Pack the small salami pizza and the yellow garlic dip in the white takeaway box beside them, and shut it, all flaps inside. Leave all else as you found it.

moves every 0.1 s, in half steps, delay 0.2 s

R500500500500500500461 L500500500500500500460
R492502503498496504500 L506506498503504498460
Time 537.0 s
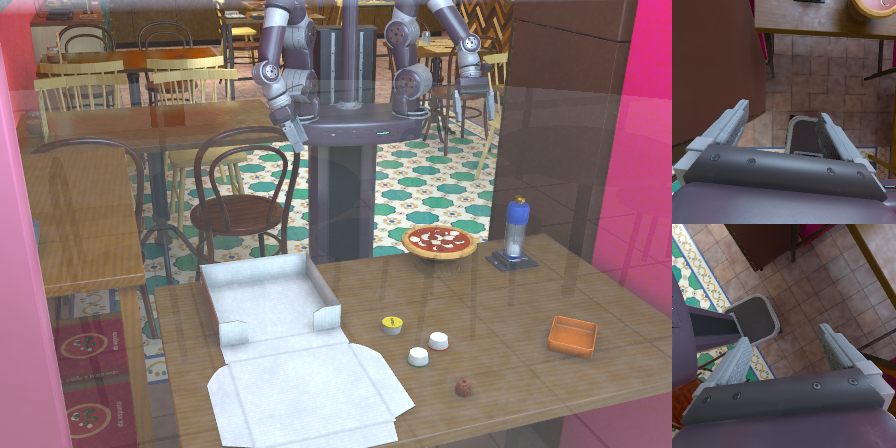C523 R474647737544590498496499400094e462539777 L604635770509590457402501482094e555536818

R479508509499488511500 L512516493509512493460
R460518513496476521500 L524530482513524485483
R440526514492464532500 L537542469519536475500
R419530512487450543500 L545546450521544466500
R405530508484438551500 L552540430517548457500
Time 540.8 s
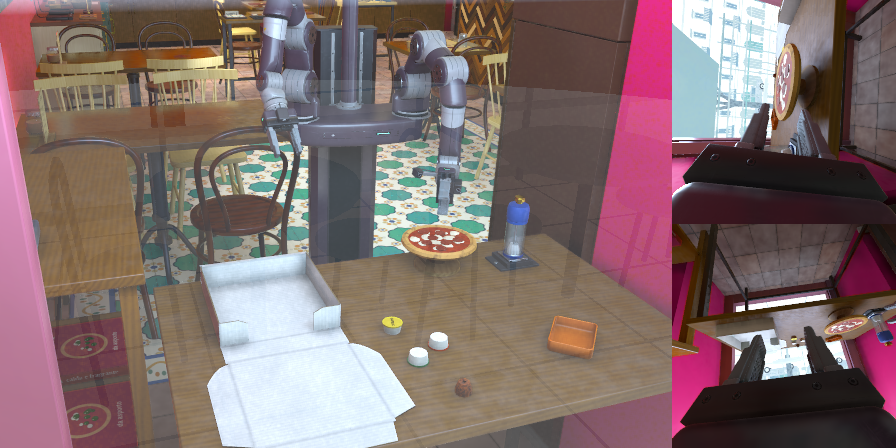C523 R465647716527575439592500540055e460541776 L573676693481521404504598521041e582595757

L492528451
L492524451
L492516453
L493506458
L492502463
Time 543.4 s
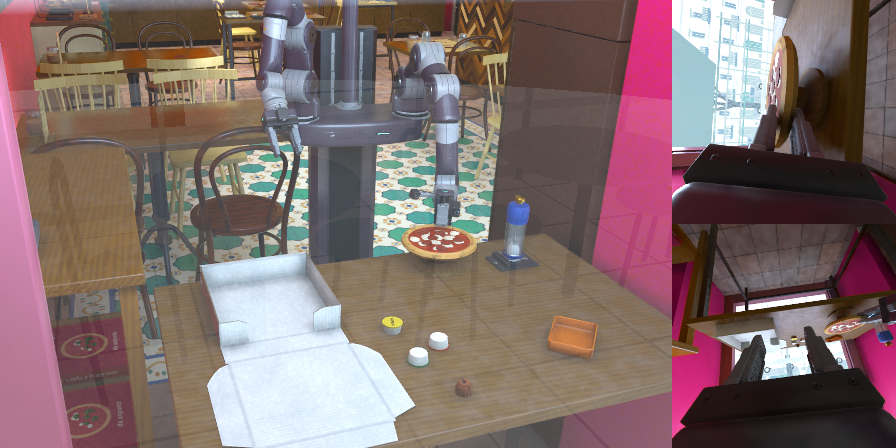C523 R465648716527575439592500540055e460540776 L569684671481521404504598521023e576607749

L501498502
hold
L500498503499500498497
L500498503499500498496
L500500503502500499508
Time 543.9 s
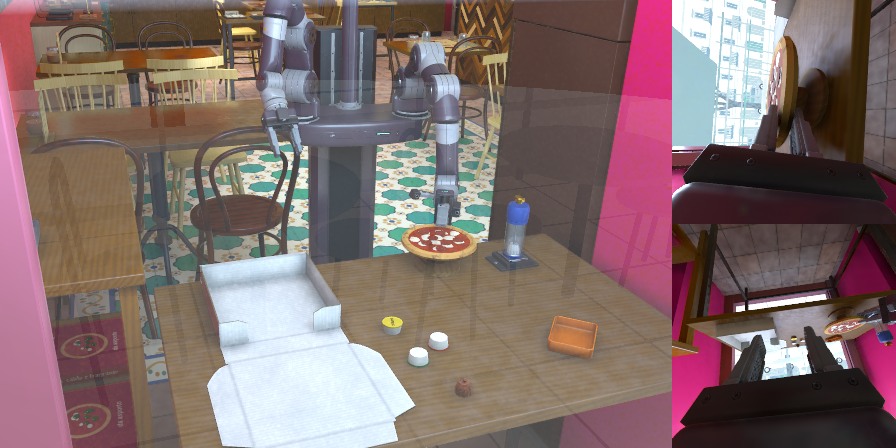C523 R465648716527575439592500540055e460540776 L569683671481521404503598520021e576607749

hold
hold
hold
hold
L500494503
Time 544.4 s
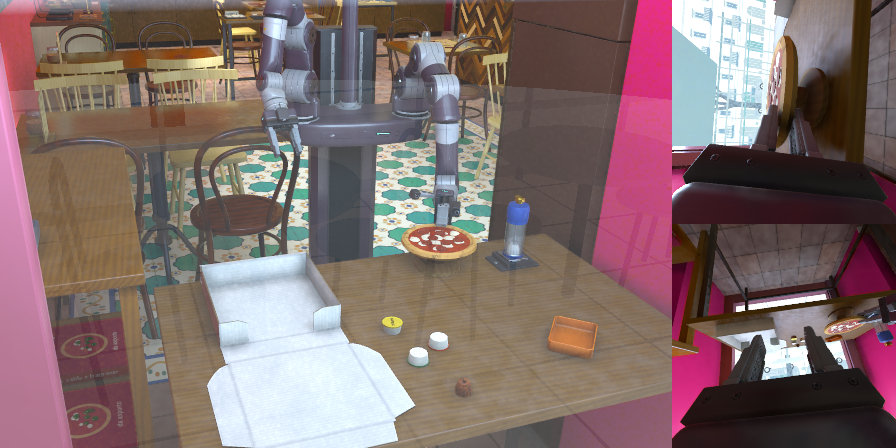C523 R465648716527575439592500540055e460540776 L569683671481521404504598520021e576607749

L501488502
L500476500
L500464500
L500448500498500501508
L500438503
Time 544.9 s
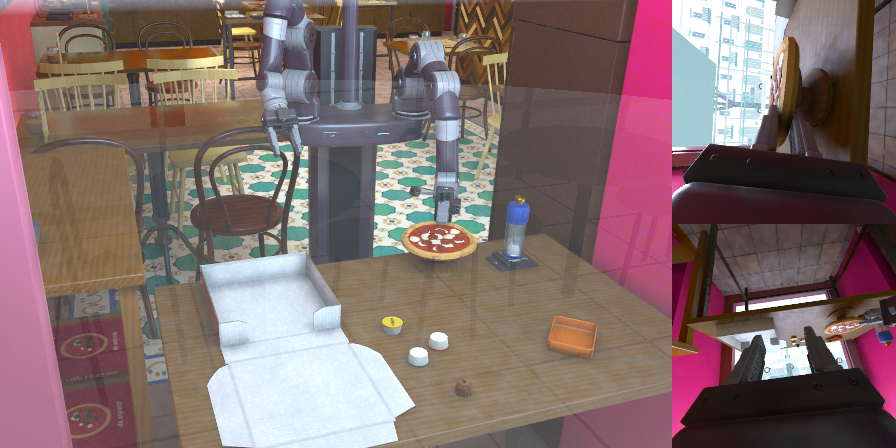C523 R465648715527575439592500540055e460541776 L569681671481521404504598521020e576605749

L496432508500504500508
L491430515499508498500
L482434529497514500500
L474440545496518501500
L463450564498522501500
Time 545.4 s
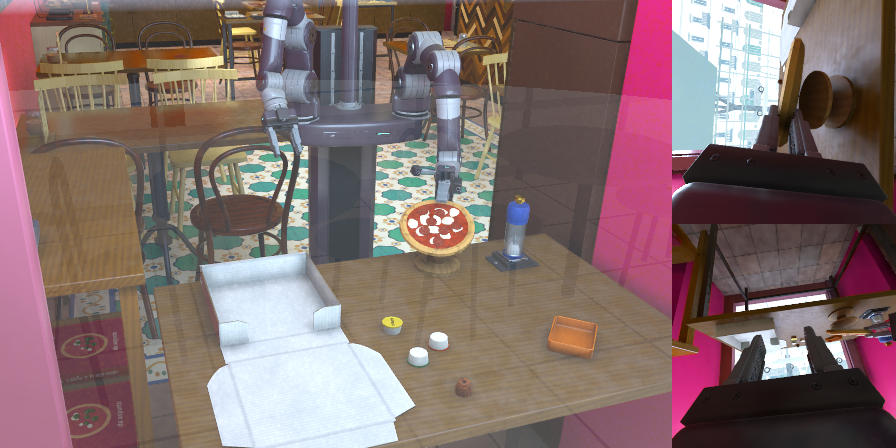C523 R465648715527575439592500540055e460540776 L568665673478522405505598522019e576590753

L456458577498522501500
L452464585498524501500
L451470586496526501500
L456476574496524501500
L465482563498522501500
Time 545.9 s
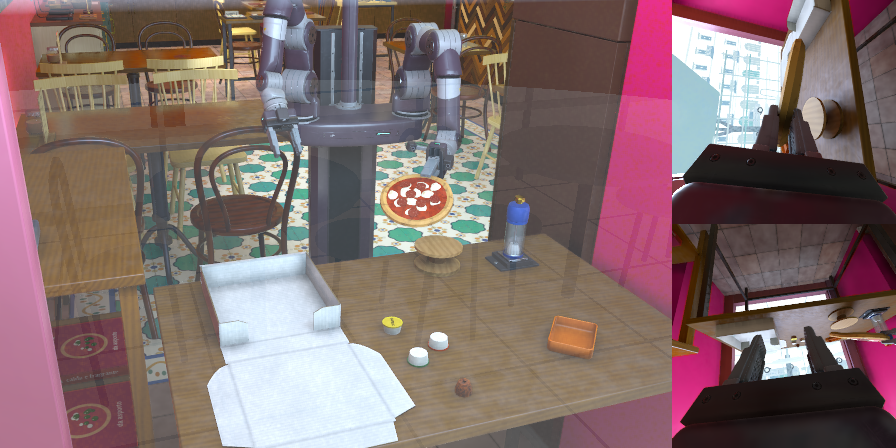C523 R465648716527575439592500540055e460541776 L558654692460522411509598520019e576577762

L474486545498518501500
L484490528498512501500
L493494513498506501500
hold
hold
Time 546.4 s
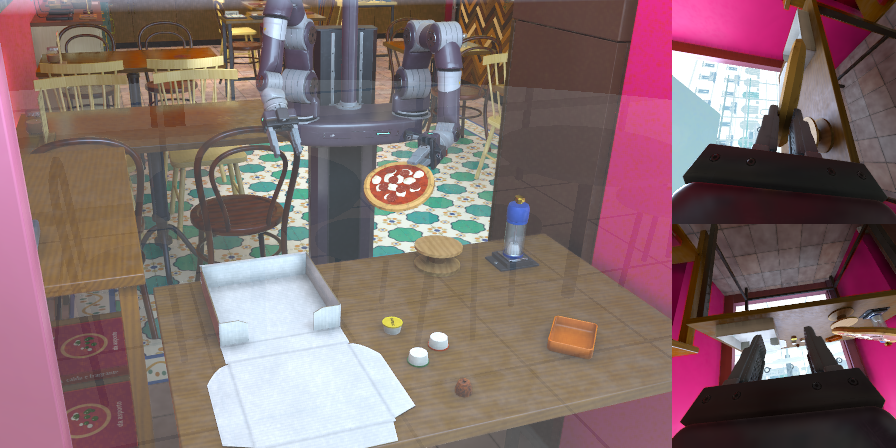C523 R465648716527575439592500540055e460541776 L551651704447522418512598518019e577572767

L500498503
B502497501
L500496503497500502500 B506491502
R498500501 B510484503
B514478503
B518472505
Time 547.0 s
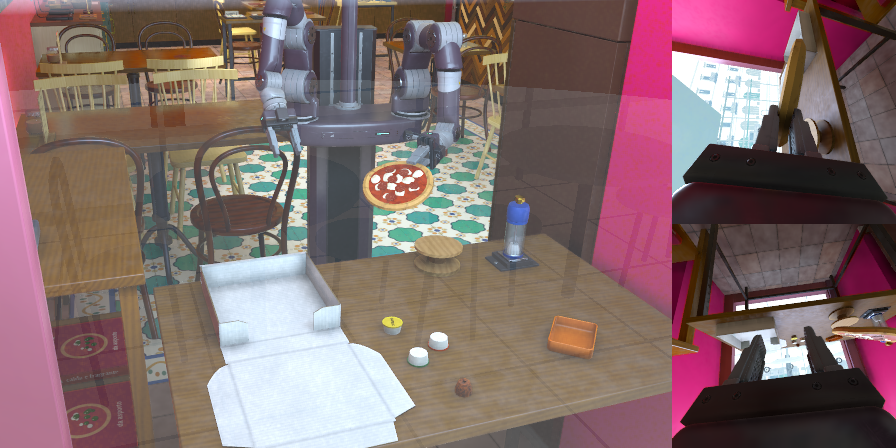C523 R463647713527575439591500540055e457541773 L549651702447520418511598517019e575573765

B522466506
B525460507
L497498500 B528455508
B531451509
B534447510
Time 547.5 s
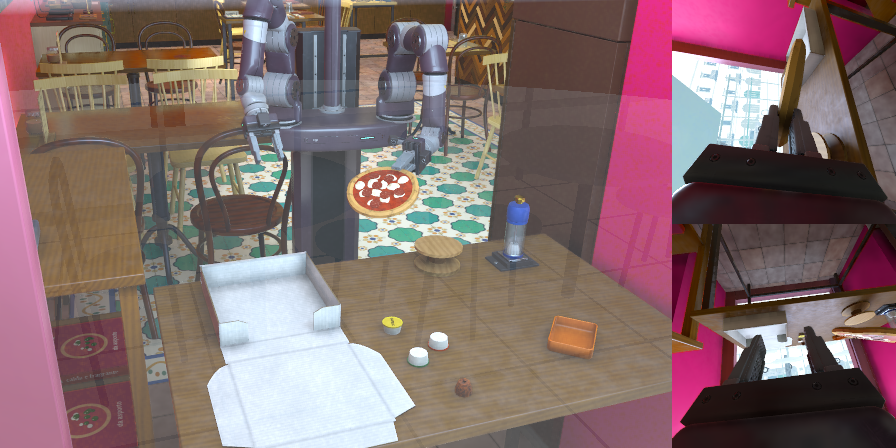C523 R452647699528575440591500542055e447541761 L538651690449521417511598518019e565573755

B536443510
B538441511
B539439511
B540438511
B540437511
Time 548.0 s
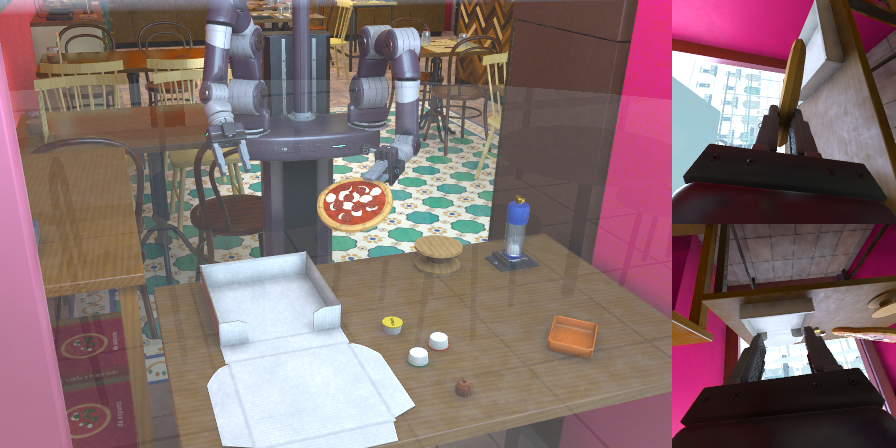C523 R432648672530575441589500546055e425541735 L518651666452521415510598518019e543573733

B540437511
B539438511
B539439511
B537441511
B536444510
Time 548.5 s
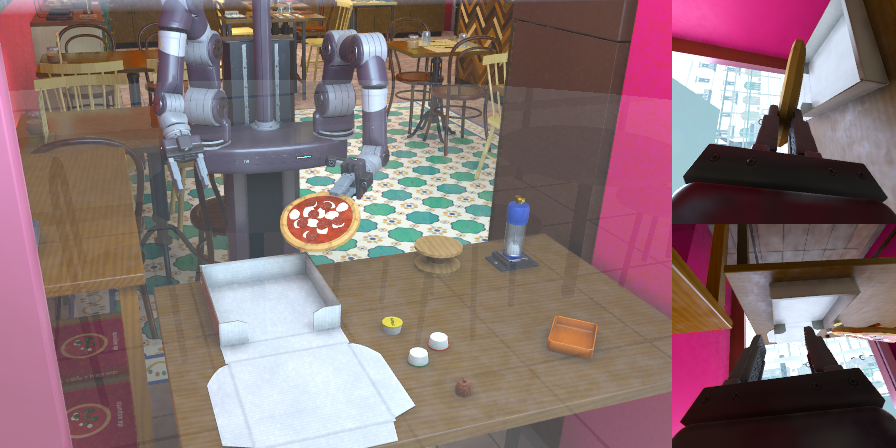C523 R410648641533575442587500549055e401541704 L497651639455521413509598519019e519573707

B533448509
B531452509
B528457508
B524462507
B521467506
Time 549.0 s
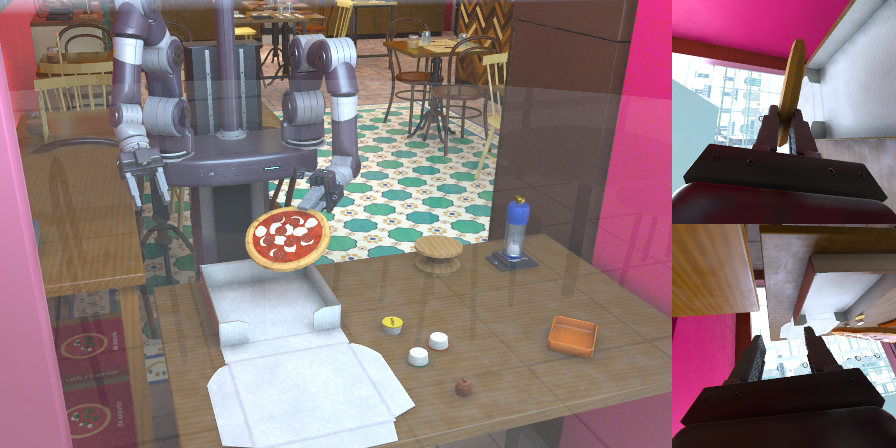C523 R393648615535575443585500552055e382541677 L480651615459521411509598519019e499573683

B517473505
B513479504
B509485502
B505492501
hold
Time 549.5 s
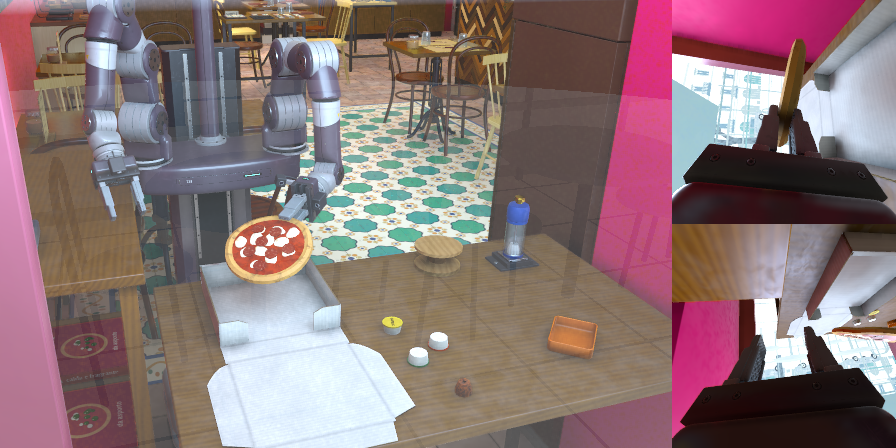C523 R384648600536575444584500554055e371540661 L471651602460521411508598519019e489573670

hold
hold
hold
hold
L497500512498504501500
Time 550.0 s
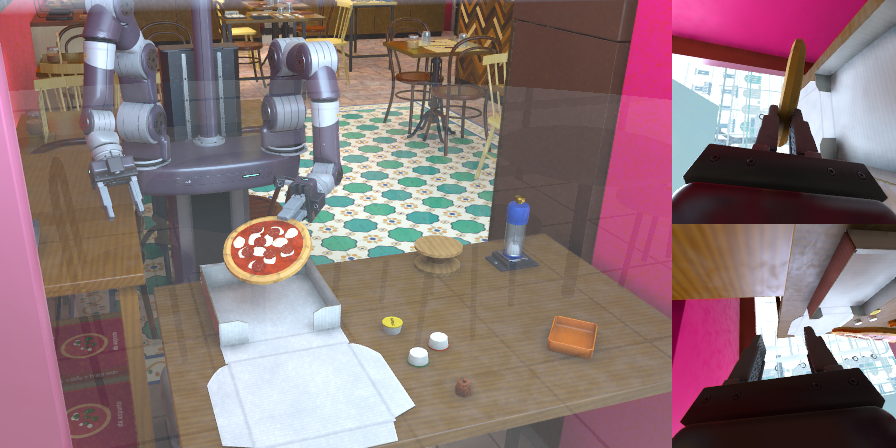C523 R384647600536575444584500554055e370541659 L471651602460521411508598519019e487573668

L495504526498508501500
L495520539497512500500
L494538545499514498500
L495556539502512499500
L494570528506508498500
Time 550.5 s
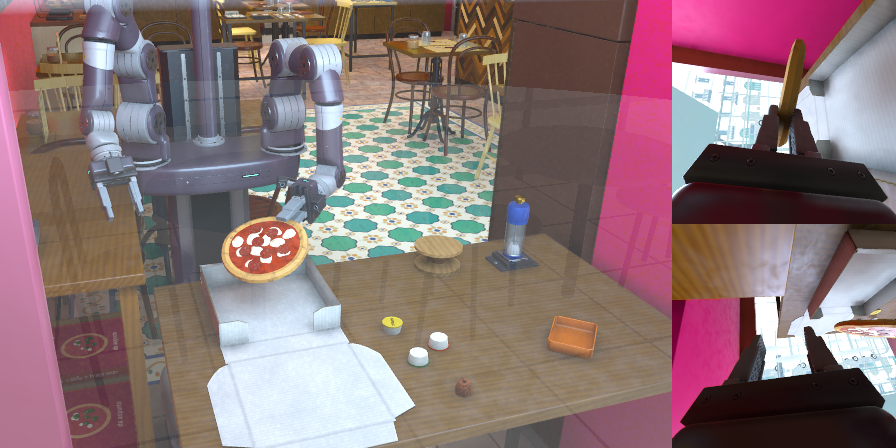C523 R384648600536575444584500554055e370541659 L470654607454521414510598518019e490574669

L495574514511504494500
L495572504517500489500
L497564500520498487500
L497558500522500486500
L498552501523500487500
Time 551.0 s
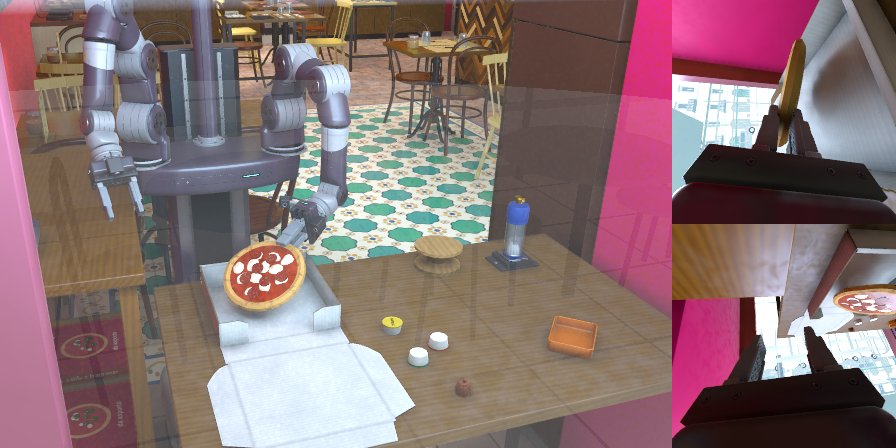C523 R384648599536575444584500554055e370541659 L468673611451532419516595527019e495586665

L498546501525500486500
L500538503525500486500
L501532504522500486500
L500524503517500489500
L500516503514500492500
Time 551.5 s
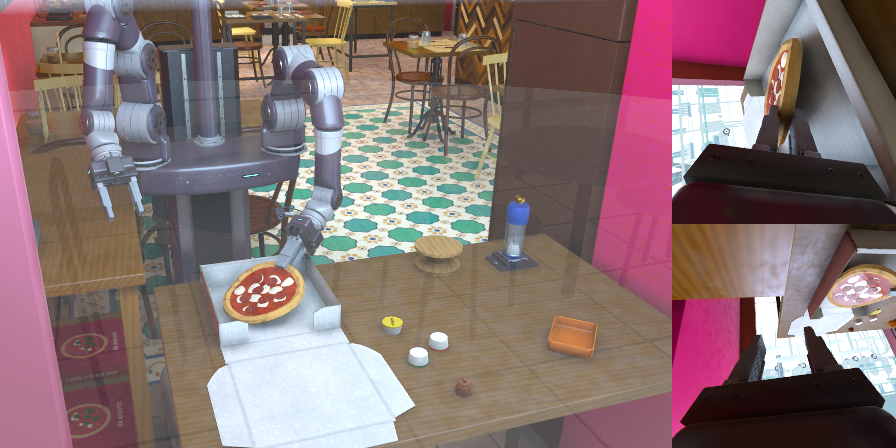C523 R384648599536575444584500554055e370541659 L468686611457554427527584546019e491587661

hold
L500502503
hold
hold
L500500500503500498521
hold
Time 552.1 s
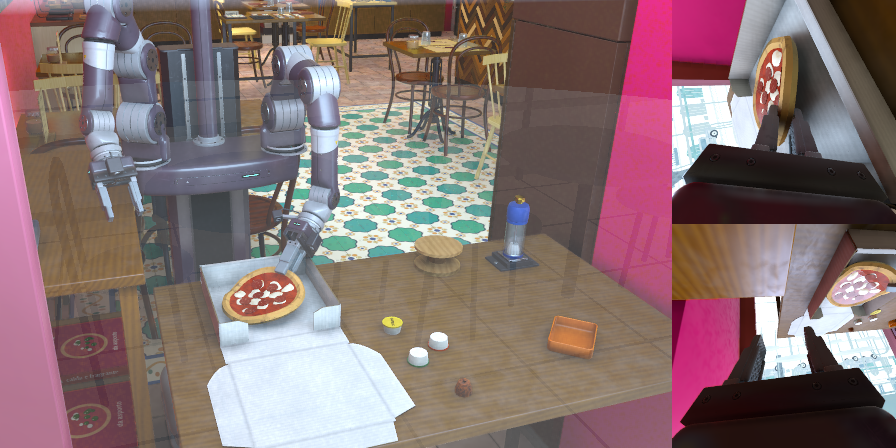C523 R384648599536575444584500554055e370541659 L469689612459561432531580552020e489586660

hold
hold
L500498503502500499500
L501502504505500496500
L501510504509500493500
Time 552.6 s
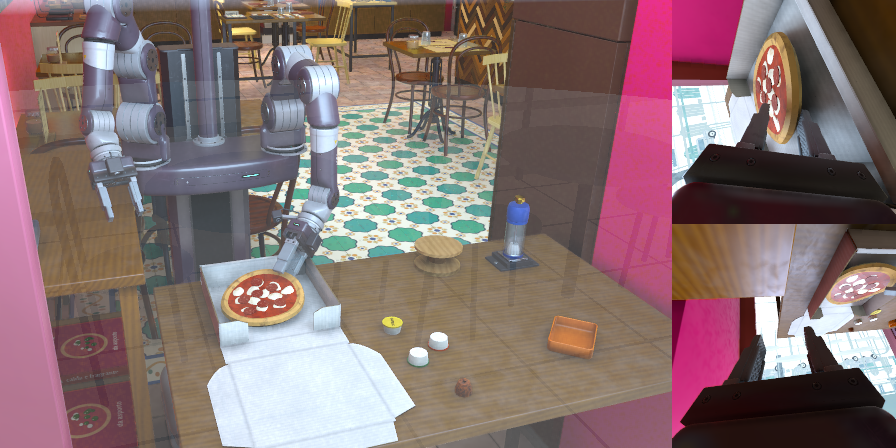C523 R384648599536575444584500554055e370541659 L469689611460562433532579553041e489585659

L502518506517500489500
L503522508523500487500
L507522512526500485500
L508514517525500486500
L512504521519500488500
